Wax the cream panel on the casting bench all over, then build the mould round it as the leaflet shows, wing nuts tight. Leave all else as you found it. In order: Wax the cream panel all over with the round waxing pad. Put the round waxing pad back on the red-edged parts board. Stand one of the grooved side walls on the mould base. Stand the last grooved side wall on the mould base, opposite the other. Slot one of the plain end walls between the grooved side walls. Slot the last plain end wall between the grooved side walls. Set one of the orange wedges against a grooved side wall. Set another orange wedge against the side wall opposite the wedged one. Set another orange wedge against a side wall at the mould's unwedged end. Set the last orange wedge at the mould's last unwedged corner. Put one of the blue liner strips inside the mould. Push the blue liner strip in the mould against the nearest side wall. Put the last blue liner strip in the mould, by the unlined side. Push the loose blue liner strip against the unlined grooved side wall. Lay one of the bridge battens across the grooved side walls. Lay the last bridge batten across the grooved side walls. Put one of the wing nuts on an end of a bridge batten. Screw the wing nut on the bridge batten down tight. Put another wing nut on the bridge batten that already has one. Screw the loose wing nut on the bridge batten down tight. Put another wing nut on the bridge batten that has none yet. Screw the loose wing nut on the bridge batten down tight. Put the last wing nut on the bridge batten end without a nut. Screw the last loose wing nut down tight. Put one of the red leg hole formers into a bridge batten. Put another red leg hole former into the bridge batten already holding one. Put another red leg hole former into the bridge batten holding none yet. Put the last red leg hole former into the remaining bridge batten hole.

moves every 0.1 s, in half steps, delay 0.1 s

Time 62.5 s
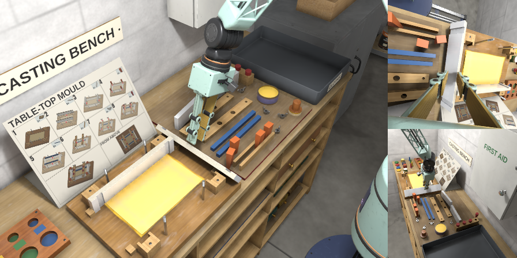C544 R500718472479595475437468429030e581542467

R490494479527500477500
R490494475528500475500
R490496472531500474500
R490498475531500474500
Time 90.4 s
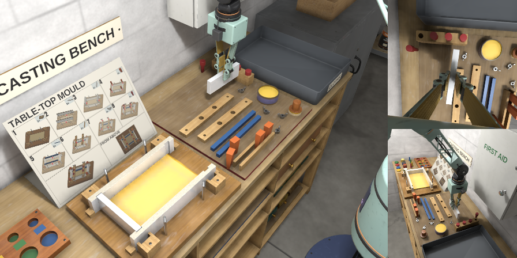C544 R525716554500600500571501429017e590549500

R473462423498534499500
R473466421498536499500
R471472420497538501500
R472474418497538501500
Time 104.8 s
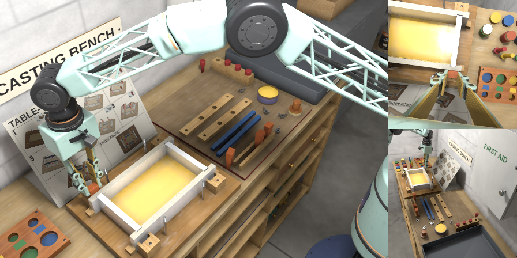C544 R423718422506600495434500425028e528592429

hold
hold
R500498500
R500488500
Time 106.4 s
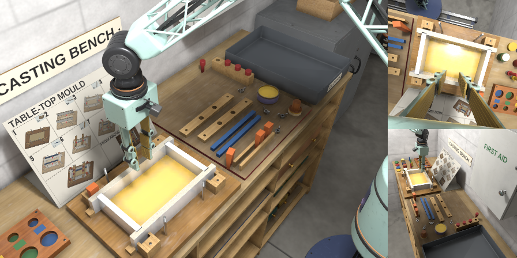C544 R462704437501600496442497418043e557556436

R607500540502492497500
R609500541504490498500
R607502540504490498500
R607504538502490497500
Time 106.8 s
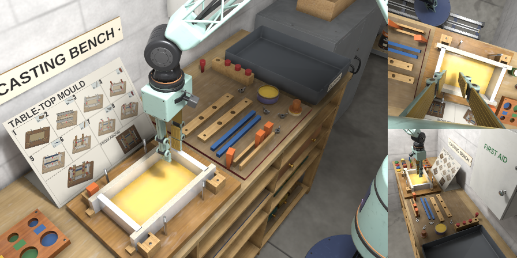C544 R484705445500600498448498415043e572544439

R606506539502492497500
R604510541502492497500
R606512539502492497500
R603516540502490497500
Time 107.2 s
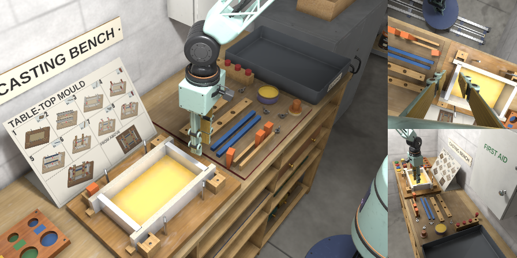C544 R506706453499600499453498412043e585536443

R598520537504492498500
R582524531502494497500
R563530524
R534534514
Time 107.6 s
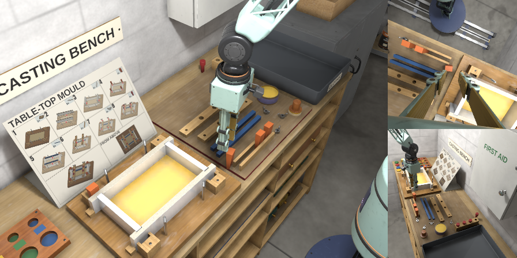C544 R525710460498600499458498409043e594531446

R514532504
R500524500
R499516502
hold
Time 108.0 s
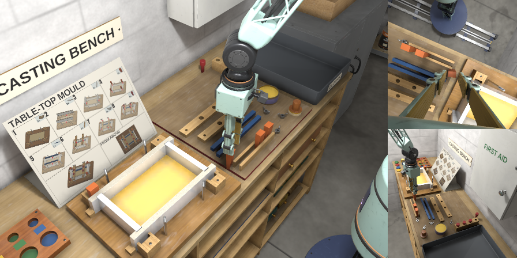C544 R528716461500600499458499409043e592532448

hold
hold
R498508499
R499518502
R499528502
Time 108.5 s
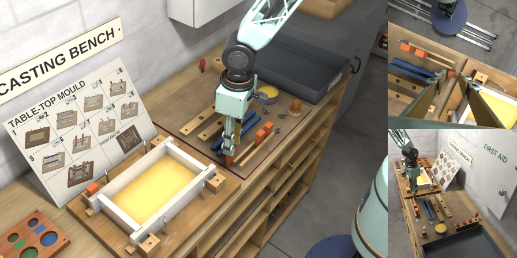C544 R528717461500600500458500409043e590533448

R500532500502500501500
R500528500
R500518500
R502508501
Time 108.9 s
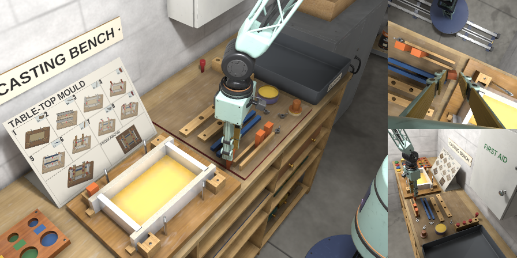C544 R527723461500600500458500409043e585536449

hold
hold
R500500500500500500480
hold
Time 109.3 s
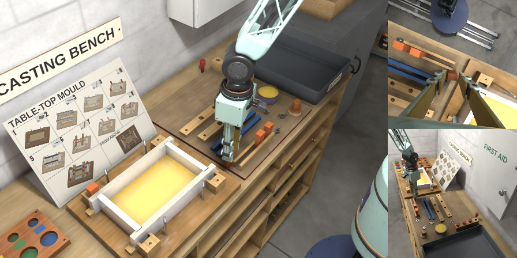C544 R528724461500600500458500409043e585536449

hold
hold
hold
hold
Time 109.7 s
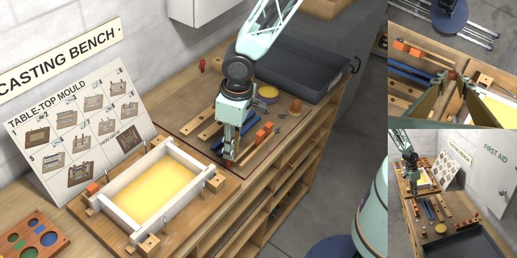C544 R527724461500600500458500409028e585537449

R500498500
R500488500
R498472499
R497450498
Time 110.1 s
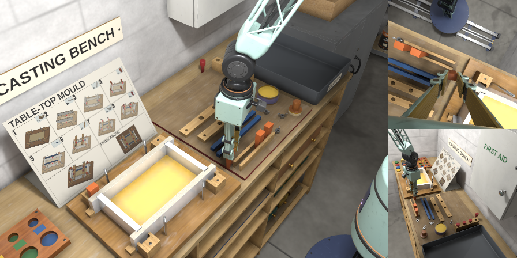C544 R527722461500600500458500409028e585536449

R492434495
R474422485500502500500
R451420473500504500500
R430430457501506498500
